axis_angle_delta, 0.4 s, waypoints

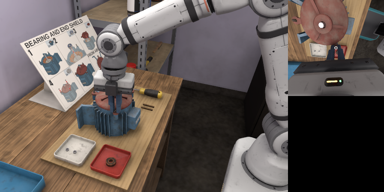R 548 150 154, -1 0 -100, -94 -33 1, 9. Camera 227 622 602, 35 -74 -57, -89 -46 5

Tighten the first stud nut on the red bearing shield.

position: 0.0 0.0 0.0; rotation: -0.01 -0.01 -1.00 55.7; gripper: 0.0
